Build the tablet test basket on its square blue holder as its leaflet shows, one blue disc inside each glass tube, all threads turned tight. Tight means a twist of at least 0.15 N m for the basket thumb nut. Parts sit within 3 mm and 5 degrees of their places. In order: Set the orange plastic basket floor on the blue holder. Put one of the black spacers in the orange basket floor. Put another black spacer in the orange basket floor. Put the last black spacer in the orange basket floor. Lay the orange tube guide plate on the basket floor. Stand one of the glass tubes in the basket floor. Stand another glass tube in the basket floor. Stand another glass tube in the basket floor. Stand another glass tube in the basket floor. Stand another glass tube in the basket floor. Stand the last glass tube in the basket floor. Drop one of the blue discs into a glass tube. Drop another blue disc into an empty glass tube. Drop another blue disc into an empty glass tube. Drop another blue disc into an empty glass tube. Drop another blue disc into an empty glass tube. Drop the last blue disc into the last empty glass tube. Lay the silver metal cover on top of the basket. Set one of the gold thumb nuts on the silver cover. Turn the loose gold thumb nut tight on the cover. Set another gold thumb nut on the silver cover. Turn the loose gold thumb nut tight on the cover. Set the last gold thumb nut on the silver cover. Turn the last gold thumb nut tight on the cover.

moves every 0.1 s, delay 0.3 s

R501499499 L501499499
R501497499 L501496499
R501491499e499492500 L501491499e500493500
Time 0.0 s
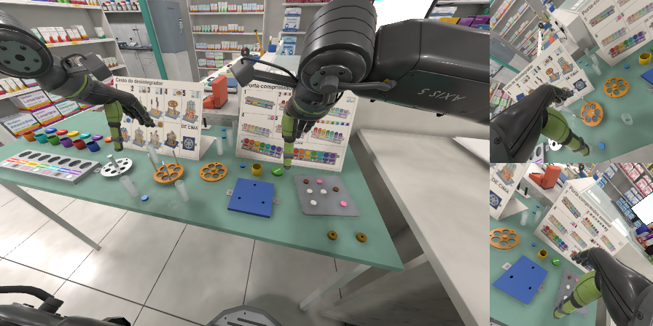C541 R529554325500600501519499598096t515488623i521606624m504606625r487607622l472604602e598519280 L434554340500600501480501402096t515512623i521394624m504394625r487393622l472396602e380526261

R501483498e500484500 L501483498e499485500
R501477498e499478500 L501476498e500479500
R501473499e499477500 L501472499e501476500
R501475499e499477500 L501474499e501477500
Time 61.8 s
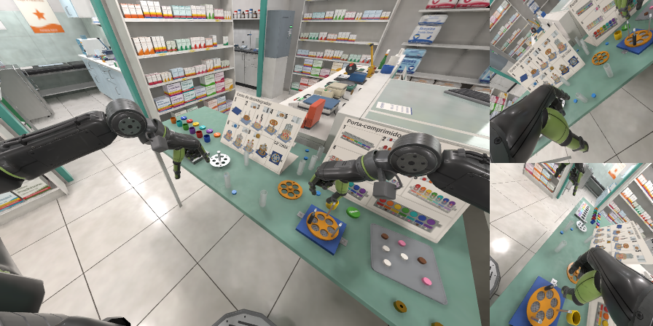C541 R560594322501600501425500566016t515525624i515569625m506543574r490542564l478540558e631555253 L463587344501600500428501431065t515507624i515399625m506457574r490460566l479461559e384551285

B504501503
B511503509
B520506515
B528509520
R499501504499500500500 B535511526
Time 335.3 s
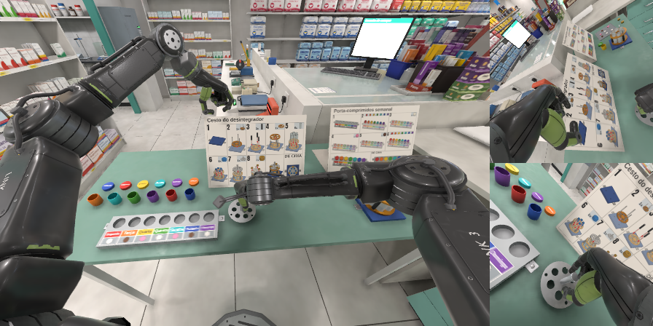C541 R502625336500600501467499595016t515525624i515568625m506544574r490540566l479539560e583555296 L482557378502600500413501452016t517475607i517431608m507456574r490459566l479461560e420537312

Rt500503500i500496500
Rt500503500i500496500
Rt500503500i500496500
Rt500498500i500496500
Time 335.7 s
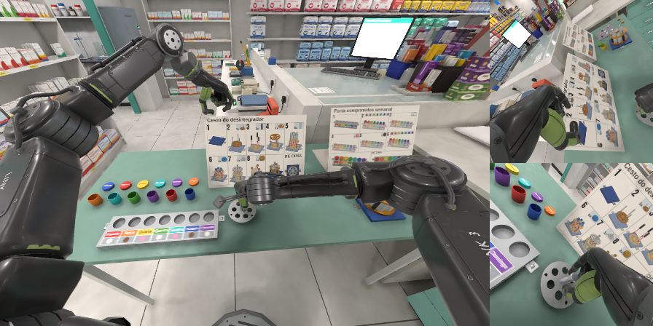C541 R502625336500600501467499595010t515529624i515565625m506544574r490540566l479539560e583555296 L482557378502600500413501452016t517475607i517431608m507456574r490459566l479461560e420537312

Ri501496500
Rt500501500i500499500
Rt501506499i501496498m500500499r500500499l500500499
Rt501511498i501491497m500500497r500500497l500500497
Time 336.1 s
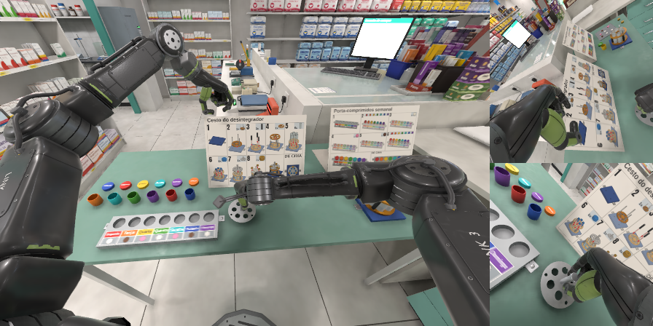C541 R502625336500600501467499595005t515532624i516560625m506544574r490540566l479539560e583555296 L482557378502600500413501452016t517475607i517431608m507456574r490459566l479461560e420537312

Rt501513496i502488495l501500497
R500499498m500500497r500500497
Rt501512496i502488496m500500497r500500497l501501497
Rm500500497
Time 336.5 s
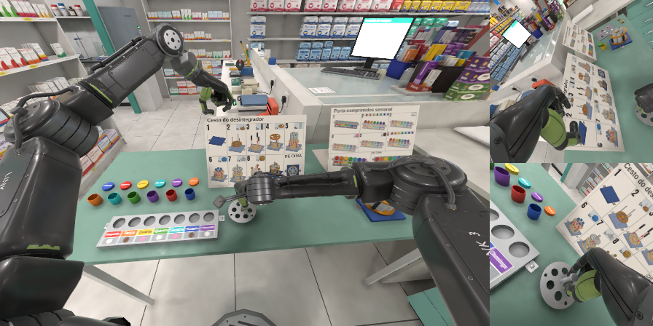C541 R502625336500600501467499595003t515533624i516558625m506544573r490540565l479539558e583555295 L482557378502600500413501452016t517475607i517431608m507456574r490459566l479461560e420537312

Rm500500497r500500497
Rm500500497r500500497l500500498
hold
R501498499m500500497r500501498l500500498
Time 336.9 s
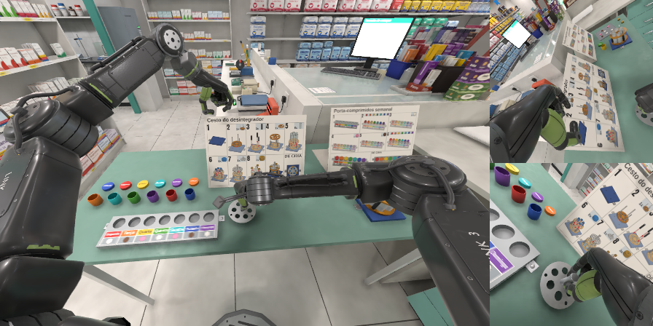C541 R502625336500600501467499595001t515534623i516557625m507544569r490540561l479540555e582556296 L482557378502600500413501452016t517475607i517431608m507456574r490459566l479461560e420537312

R503492499e502494500
R507484499m500500497r500501498l500501499e507487498 Le502499501
R520476500e519482493
R534472500500499500500e531483487
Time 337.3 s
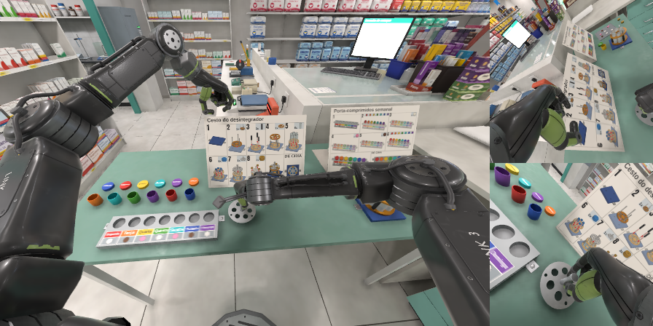C541 R502625336500600501467499595001t515534624i516557625m507544566r490540558l479540553e582555296 L482557378502600500413501452016t517475607i517431608m507456574r490459566l479461560e420537312

R546473502500498501500m500501499r499501499l500501499e541482480
R552479502e542485476
R554483502500499500500e541488473
R554484502500499500500
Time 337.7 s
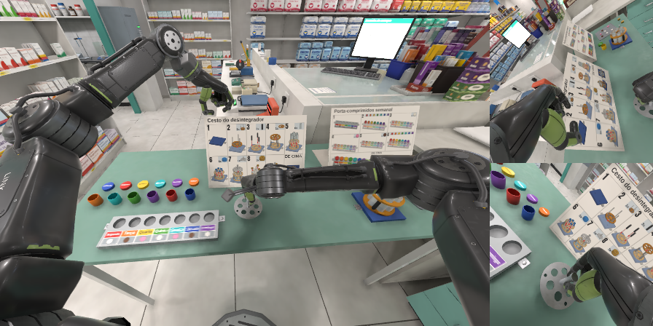C542 R510617336501600501467499594002t515534624i516557625m507544563r490541557l478541552e591549292 L482558378502600500413501452016t517475607i517431608m507456574r490459566l479461560e420537311

R554484502500498500500
R554484502
R554485502e528494468
R555485502500499500500
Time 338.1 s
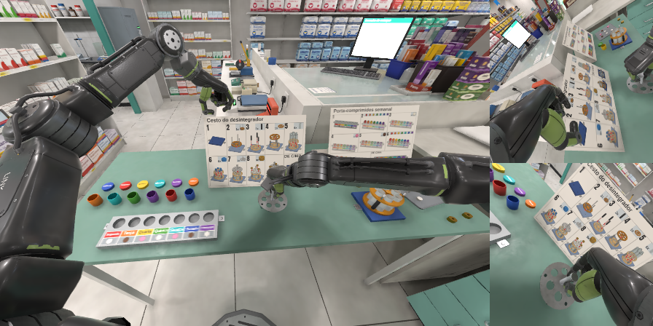C541 R532609337500600501465499594002t515534624i516557625m507545563r490542556l478542551e608544281 L482557378502600500413501452016t517475607i517431608m507456574r490459566l479461560e419537312

R554485502500498500500
R555486502
R555486502500499499500
R554486502500498499500e512501477
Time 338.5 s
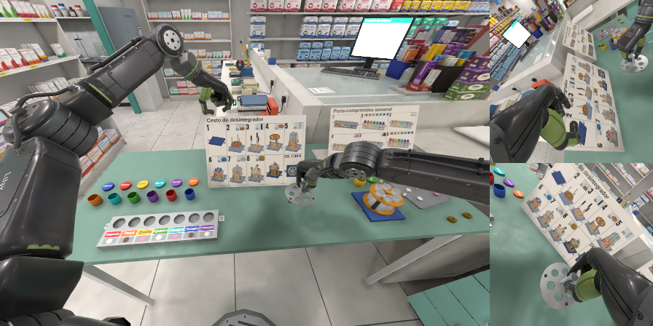C541 R555603339499600501463499593002t515534624i516557625m507545563r490542556l478542551e622542266 L482557378502600500413501452016t517475607i517431608m507456574r490459566l479461560e419537312

R553487502e510501479
R553487502500499500500e508505483
R554488502499498500500e506506487
R555489503e504505491
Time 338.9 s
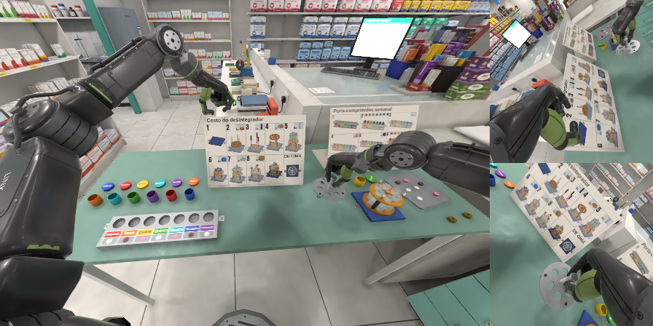C541 R579598340500600501461499592002t515534624i516557625m507545563r490542556l478542551e629543253 L482558378502600500413501452016t517475607i517431608m507456574r490459566l479461560e419537312

R555491503500499499500e502503495
R554494502500499499500e501504498
R552497502500498499500e499505504
R548499502e497503508
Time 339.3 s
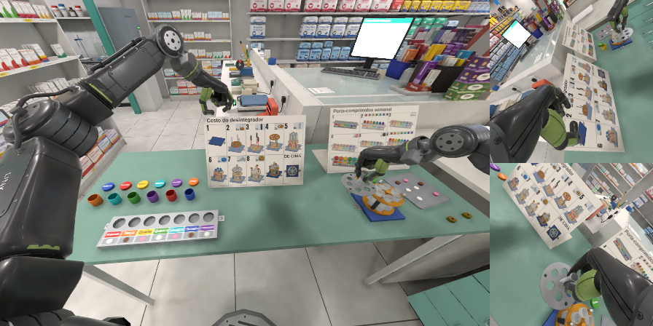C541 R603593341499600500459499591002t515534624i516557625m507545563r490542556l478542551e632545246 L482558378501600500413501452016t517475607i517431608m507456574r490459566l479461560e419537312

R540505501
R530506501500499500500
R517507500
R507507500
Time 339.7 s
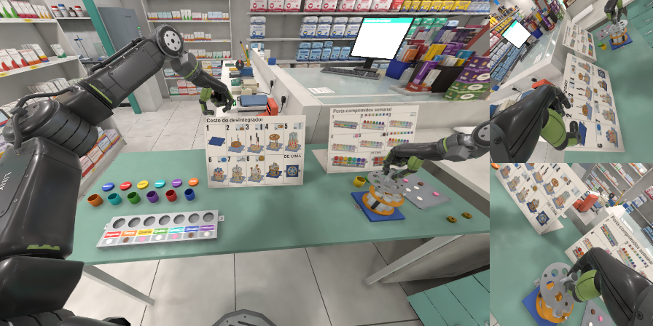C541 R626592342500600500457499590002t515534624i516557625m507545563r490542556l478542551e632547246 L482557378501600500413501452016t517475607i517431608m507456574r490459566l479461560e419537312

R501503500501500499500
R499500499
hold
hold
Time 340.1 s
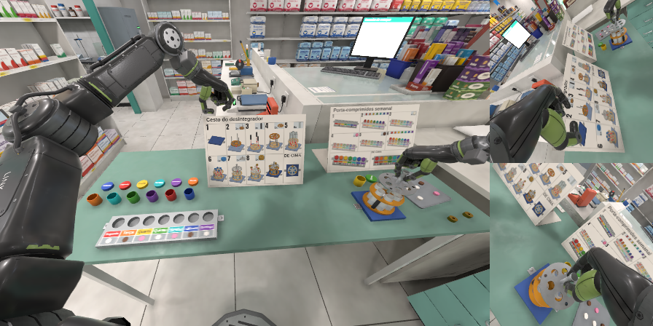C541 R635596343499600500456499590002t515534624i516557625m507545563r490542556l478542551e631548249 L482557378501600500412501452016t517475607i517431608m507456574r490459566l479461560e419537312

hold
hold
R498498499
R496498499
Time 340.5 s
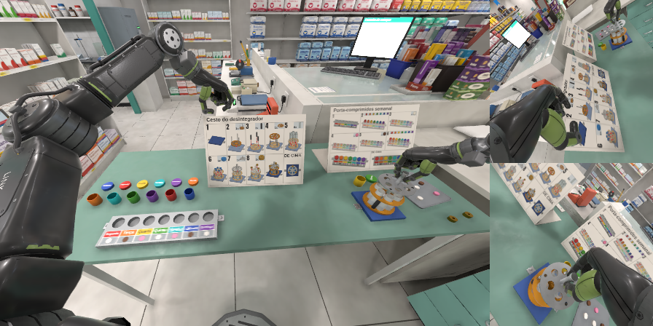C541 R635596343500600501457499590002t515534624i516557625m507545563r490542556l478542551e632549248 L482557378501600500413501452016t517475607i517431608m507456574r490459566l479461560e419537312

R496497499
hold
hold
hold
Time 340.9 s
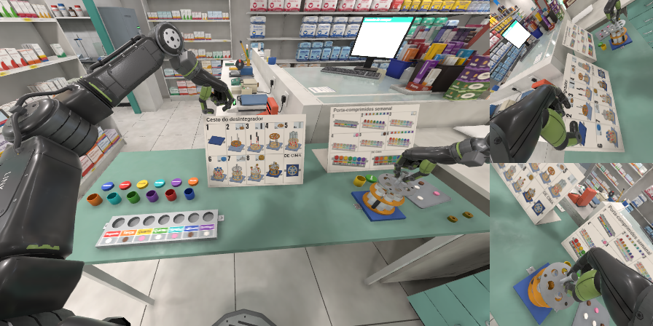C541 R635596343500600501457499590002t515534624i516557625m507545563r490542556l478542551e632549248 L482557378501600500413501452016t517475607i517431608m507456574r490459566l479461560e419537312

R498498498
R497499497502500500500
R497500497
R498502498502500500500
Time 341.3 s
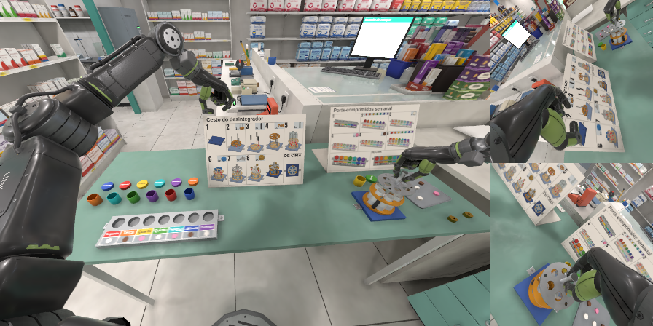C541 R634596343500600501457499590002t515534624i516557625m507545563r490542556l478542551e632549248 L482557378501600500413501452016t517475607i517431608m507456574r490459566l479461560e419537312

R498503499
R499504499
R499503499
R499503499
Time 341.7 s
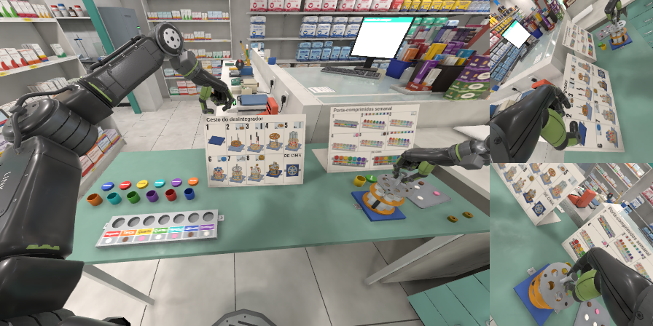C541 R634597342500600503457497590002t515534624i516557625m507545563r490542556l478542551e633549246 L482557378501600500413501452016t517475607i517431608m507456574r490459566l479461560e419537312

R498504499
R498504498
R498503498
R499503499
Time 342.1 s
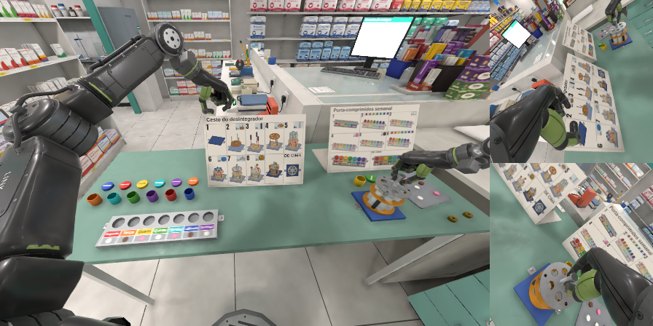C541 R634600342500600504456497590002t515534624i516557625m507545563r490542556l478542551e633550246 L482557378501600500413501452016t517475607i517431608m507456574r490459566l479461560e419537312

R499504499
R499504499
R499503499t501508498i501492497r500501500
Rt500502500i500498500r500501500
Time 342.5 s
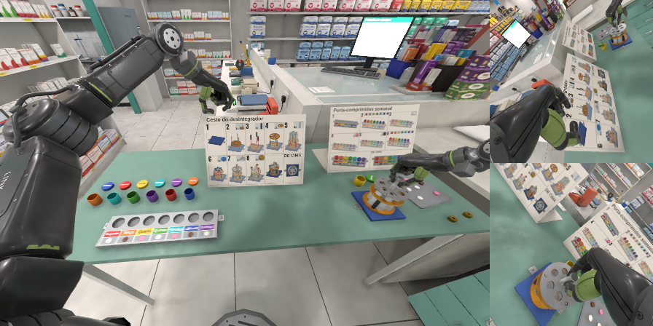C541 R634602342500600504457497590002t515534624i516557625m507545563r490542556l478542551e633551246 L482557378501600500413501452016t517475607i517431608m507456574r490459566l479461560e419537312

R498499499t500498500i500502500r500499500
Rt500497500i500504500r500499500
Rt500494500i499508500m500500501r500499501l500500501
Rt500492500i499510500m500499505r500499504l500499504
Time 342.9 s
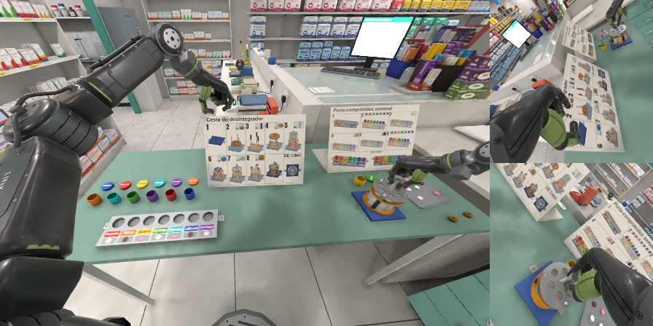C541 R634604342499600504457497590003t515534624i516557625m507545563r490542556l478542551e633552246 L482557378501600500413501452016t517475607i517431608m507456574r490459566l479461560e419537312

Rt500495500i499507500m500499504l500499503
Rt500497500m500499507r500499506l501498505
Rm499501504l501500503
Rm499501504r500500504l500500503
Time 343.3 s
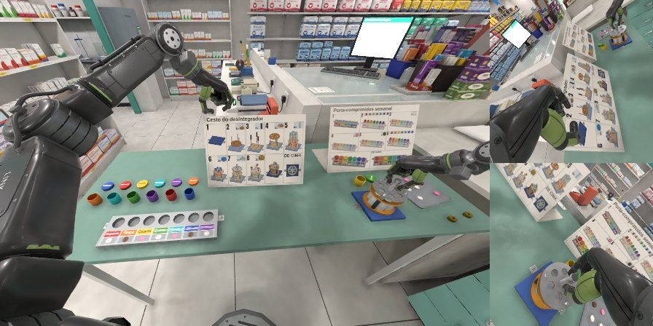C541 R634604342500600504457497590012t515528624i515565625m507545564r490541557l478541552e633552246 L482557378501600500413501452016t517475607i517431608m507456574r490459566l479461560e419537312

Rm500500502r500500502l500500502
R499498499m500500502r500500502
Rm500500502r500500502
Rm500500502l501500501
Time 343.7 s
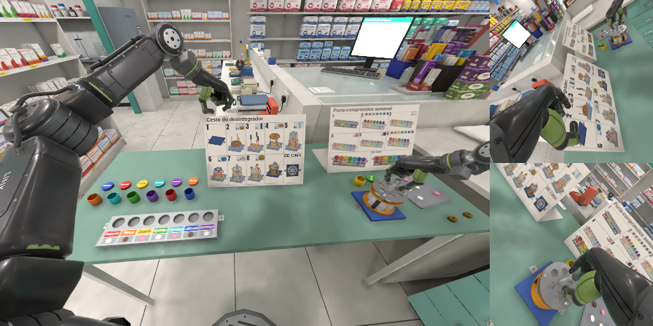C541 R634604342500600504457497590017t515525624i515569625m506545571r490540564l478540557e633552246 L482557378501600500413501452016t517475607i517431608m507456574r490459566l479461560e419537312

hold
R499497499
R499493499m500500501l500499501
R498488498499499500500
R497482496499496500500
R497477495499493500500t500496500i500504500e498491505
R496473493499491500500e498490505
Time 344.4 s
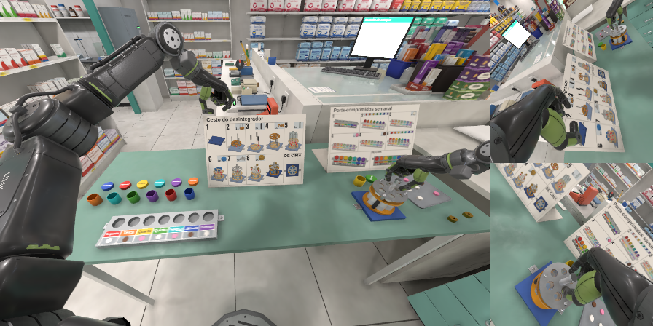C541 R634603342500600503457497590017t515525624i515569625m506544573r490540566l479539559e633552246 L482557378501600500413501452016t517475607i517431608m507456574r490459566l479461560e419537312

R496473493500490499500e498491505
R496476492499491499500e497492503
R496478492499492500500
R497483494499493500500
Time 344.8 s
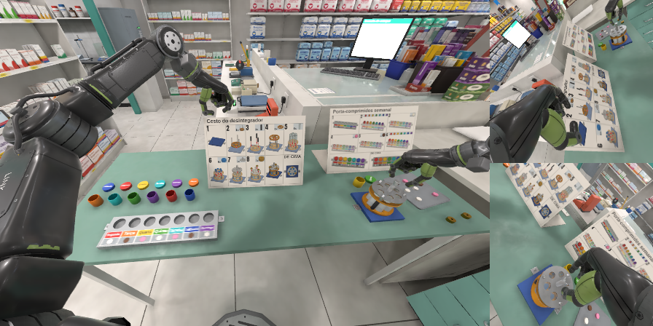C541 R633597341499600502450498587019t515523624i515571625m506544574r490540566l479539560e632550247 L482558378501600500413501452016t517475607i517431608m507456574r490459566l479461560e418537312

R498490496499495500500
R498495498
hold
hold
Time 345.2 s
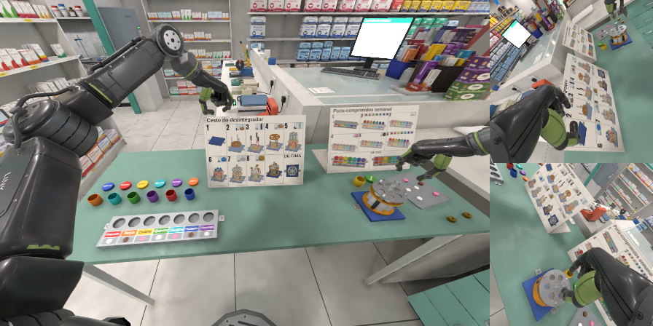C541 R632587338500600501438499579023t515521624i515573625m506544574r490540566l479539560e632546248 L482557378501600500413501452016t517475607i517431608m507456574r490459566l479461560e419537312

hold
B501497500
B503489500
B506478500
B508468500
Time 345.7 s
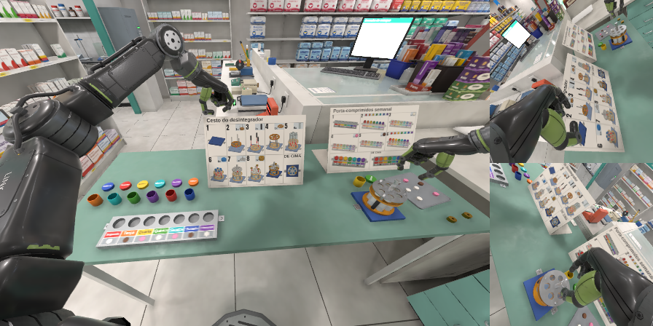C541 R632586338500600500437499578023t515521624i515573625m506544574r490540566l479539560e632546248 L482558378501600500413501452016t517475607i517431608m507456574r490459566l479461560e419537312

B510460500
B512453500
B514447500
B514444500
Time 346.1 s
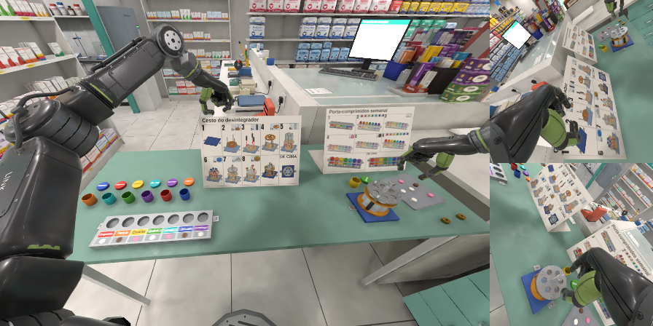C541 R633585338500600500437500578023t515521624i515573625m506544574r490540566l479539560e634546249 L483558379502600500413502452016t517475607i517431608m507456574r490459566l479461560e421537312

B515442500
B515444500
B514446500
B513451500
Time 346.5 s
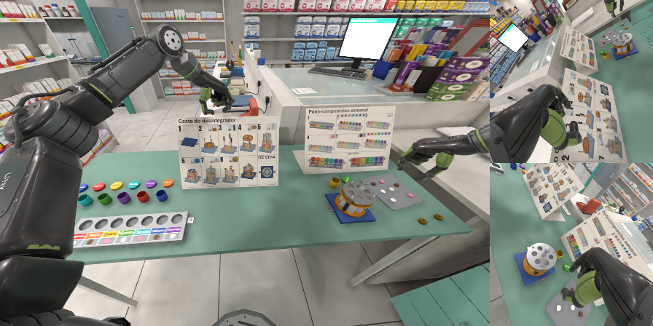C541 R632586338500600500437500578023t515521624i515573625m506544574r490540566l479539560e632546249 L482558378502600500413501452016t517475607i517431608m507456574r490459566l479461560e419537312

B511456500
B509464500
B507473500
B505483500
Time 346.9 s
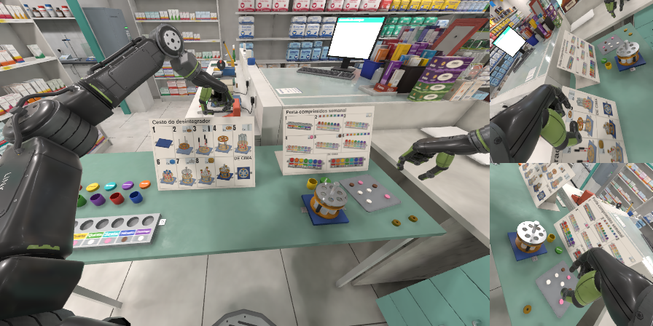C541 R632586338499600500437499578023t515521624i515573625m506544574r490540566l479539560e631546248 L482558378501600500413501452016t517475607i517431608m507456574r490459566l479461560e418537312

hold
hold
hold
hold
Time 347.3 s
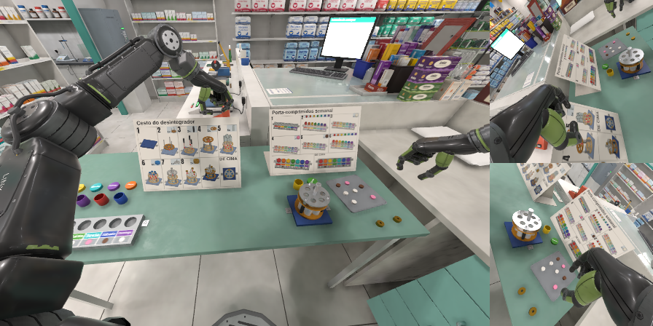C541 R631586338499600501437499578023t515521624i515573625m506544574r490540566l479539560e630546248 L481557378501600500412501452016t517475607i517431608m507456574r490459566l479461560e417537312

hold
hold
hold
hold
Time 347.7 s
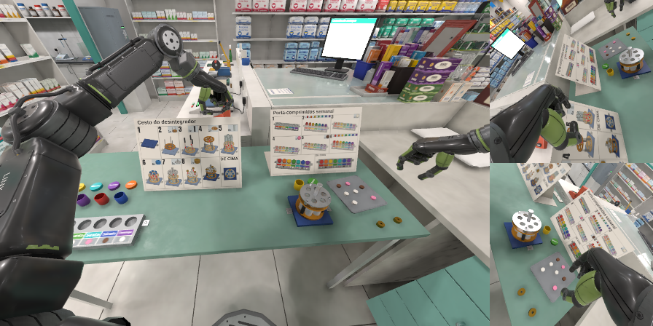C541 R632585338500600501437500577023t515521624i515573625m506544574r490540566l479539560e632546248 L482558378502600500413502451016t517475607i517431608m507456574r490459566l479461560e419537312

hold
hold
R497506496500496500500
R496515492500492500500
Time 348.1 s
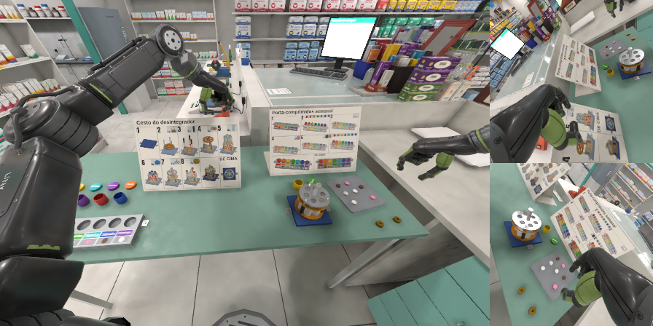C541 R632586338500600500437499578023t515521624i515573625m506544574r490540566l479539560e631546248 L482558378501600500412501452016t517475607i517431608m507456574r490459566l479461560e419537312

R495522489500488500500
R494527487500485500500
R493531486500483500500
R493533485500482500500
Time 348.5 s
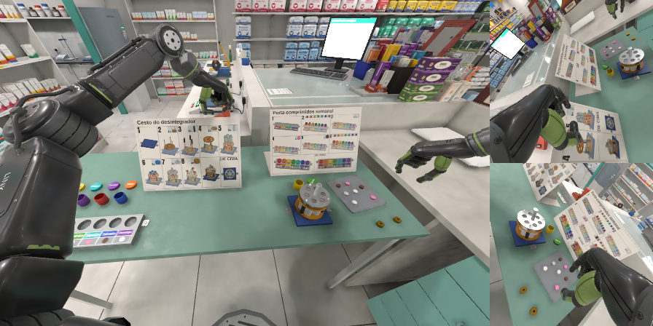C541 R631589336500600500432499574023t515521624i515573625m506544574r490540566l479539560e632548248 L482557378501600500413501452016t517475607i517431608m507456574r490459566l479461560e419537312

R492534484500481500500
R492533484500481500500e498511506
R493532485501483500500e498509505
R494530486500484500500
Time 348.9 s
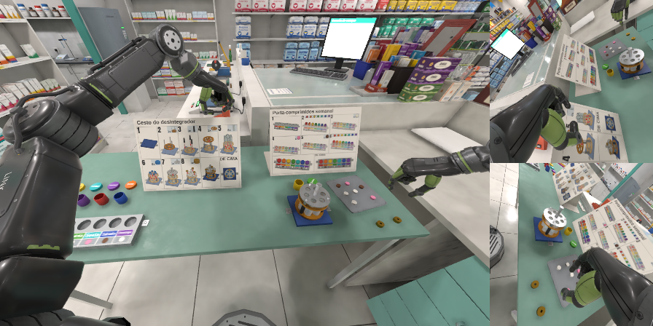C541 R629602331500600500416500555023t515521624i515573625m506544574r490540566l479539560e632553248 L482557378501600500413501452016t517475607i517431608m507456574r490459566l479461560e419537312

R494527488500486500500
R495524491500489500500
R496519494500493499500
R498513496500496499500
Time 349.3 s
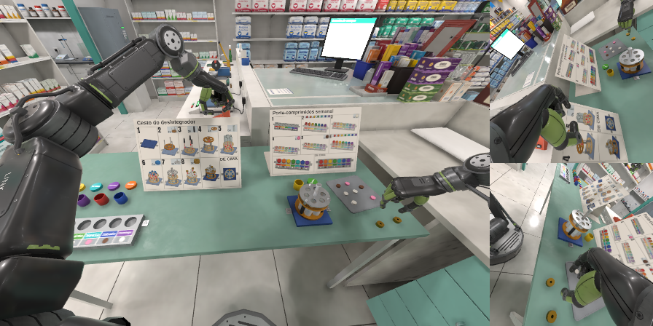C541 R626617325500600501405500531023t515521624i515573625m506544574r490540566l479539560e632558249 L482558378501600500413501452016t517475607i517431608m507456574r490459566l479461560e419537312

R498506498
hold
hold
hold
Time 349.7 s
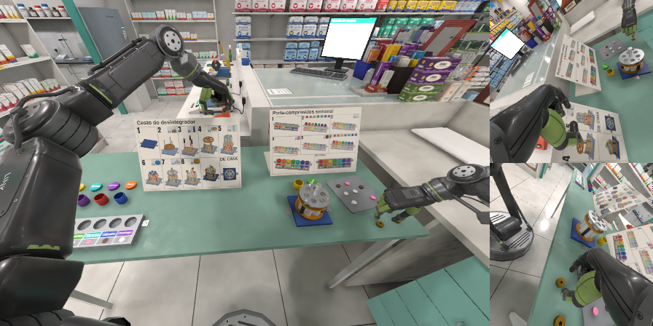C541 R625626322500600501402500519023t515521624i515573625m506544574r490540566l479539560e631562251 L482558378501600500413501452016t517475607i517431608m507456574r490459566l479461560e419537312

R499504499
R499510499
R499514499
R500513500
R500510499
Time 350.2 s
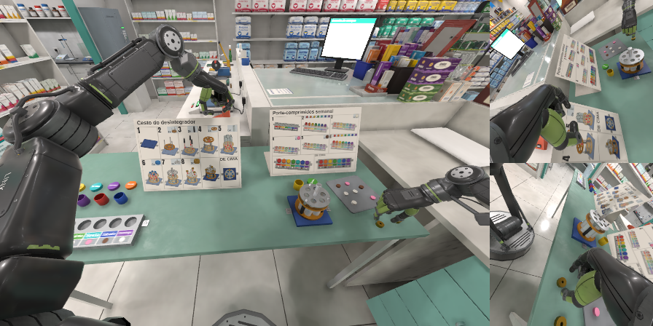C541 R625628322501600501402500519023t515521624i515573625m506544574r490540566l479539560e631562251 L482558378501600500413501452016t517475607i517431608m507456574r490459566l479461560e419537312

R499506499
hold
hold
R499499499t500505500i500495500
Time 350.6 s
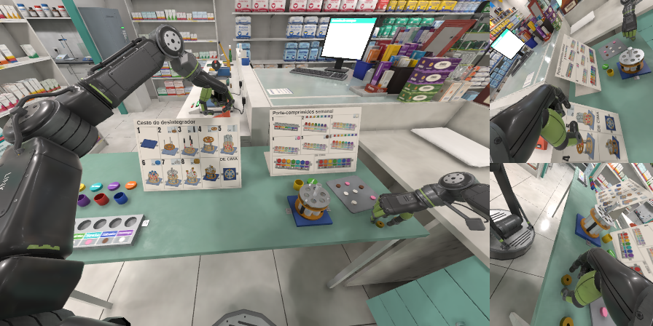C541 R625634322500600501402500519023t515521624i515573625m506544574r490540566l479539560e630565252 L482558378501600500413501452016t517475607i517431608m507456574r490459566l479461560e419537312

Rt500501500i500498500
Rt501506499i501495499m500500499r500500498l500501499
Rt501508499i501492499m500500497r500500497l501500497
Rr500500497l501500497
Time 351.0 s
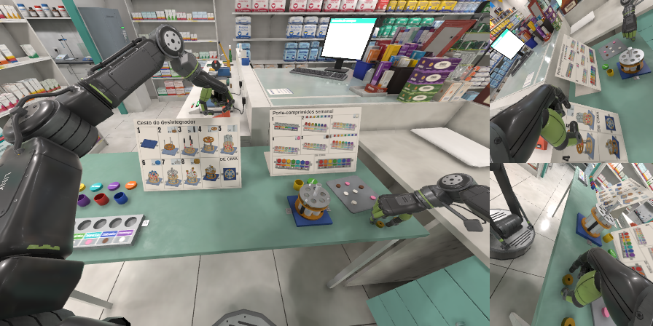C541 R625634323500600501402500519020t515523624i515571625m506544574r490540566l479539560e630566253 L482558378501600500413501452016t517475607i517431608m507456574r490459566l479461560e419537312

Rt500505499i500495499m500500497r500500497l501501497
Rt500505499i500495499m500500497r500500497l501500497
Rm500500497r500500497l500500498
Rm500500497r500500497l500500498
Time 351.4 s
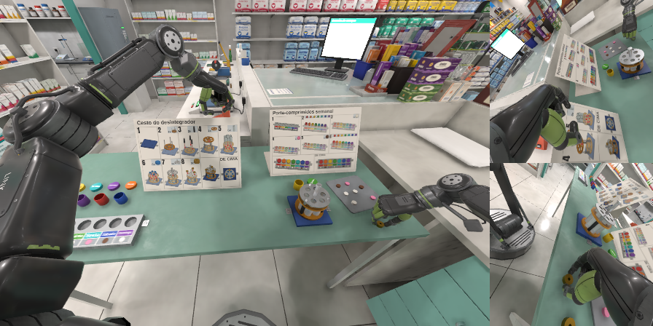C541 R625635323500600501402500519010t516529623i516565625m507544571r490540563l479539557e629566253 L482558378501600500413501452016t517475607i517431608m507456574r490459566l479461560e419537312

Rt500505499i500495499m500500497r500501497l500500498
Rt500506499i501495499m500500497l500501498
Rm500500497r500501498l500501498
Ri501494499m500500497
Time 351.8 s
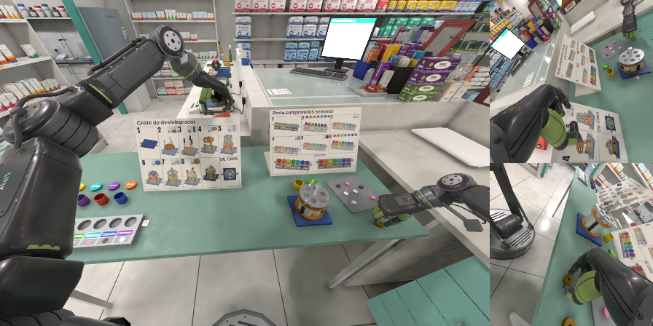C541 R625635323500600501402500519010t515530623i516564624m507544567r490540560l479540554e629566253 L482558378501600500413501452016t517475607i517431608m507456574r490459566l479461560e419537312

Rm500501498r500501498l500501499
Rt500506499l500501499
R499497499
R498491500t500507498i500493498r499502499
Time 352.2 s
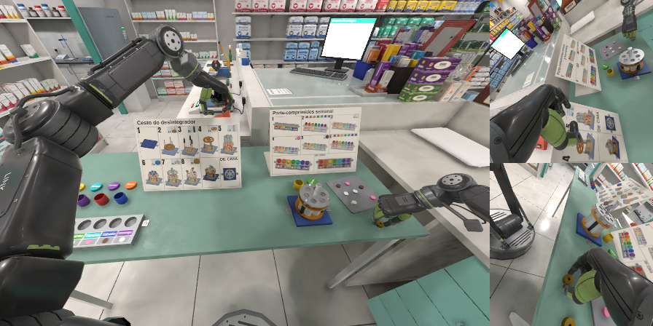C541 R625635323500600501402500519009t515530624i516564625m507544564r490541557l478541552e629566253 L482558378501600500413501452016t517475607i517431608m507456574r490459566l479461560e419537312

R494483501
R484475506500498500500e500488506
R472468513500496501500
R464466518500495500500
R460466521500495500500
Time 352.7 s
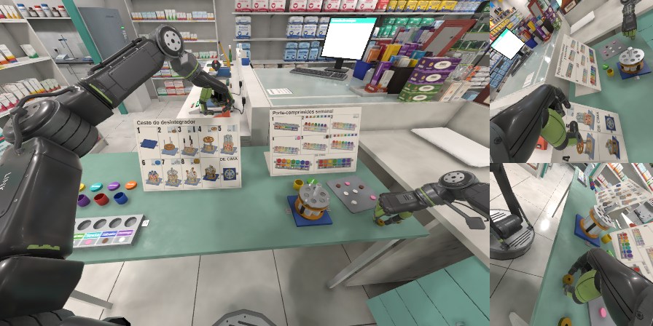C541 R624631323501600501402500519009t515530624i515564625m507545563r490543556l478542551e630564252 L482558378501600500413501452016t517475607i517431608m507456574r490459566l479461560e419537312

R459469521500495500500
R458469522500495500500e485488525
R457472522500495500500e482488527
R454475522500495500500e479490528
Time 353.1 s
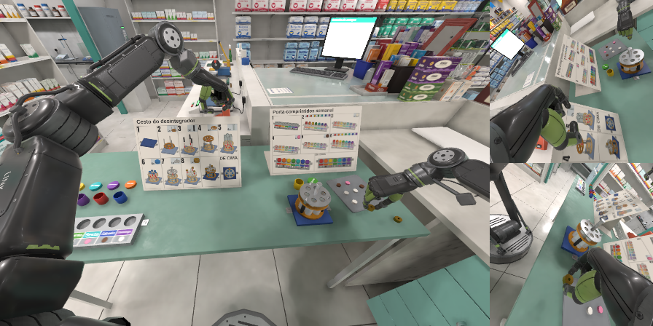C541 R611617330500600501401500513009t515530623i515564625m507545563r490543556l478542551e628558257 L482556378501600500412501452016t517475607i517431608m507456574r490459566l479461560e419537312

R452481521500494500500e476494529
R451484521501494500500e473495531
R453490516501494500500e474496528
R457497510500495500500e477499522
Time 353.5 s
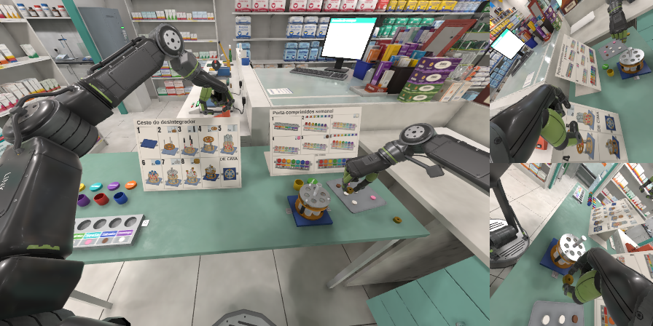C541 R592606340500600500400500505009t515530623i515564625m507545563r490543556l478542551e621554268 L482558378501600500413501452016t517475607i517431608m507456574r490459566l479461560e419537312

R464502505500496501500e482500515
R473507502e487505512
R484508500501498500500
R493506500
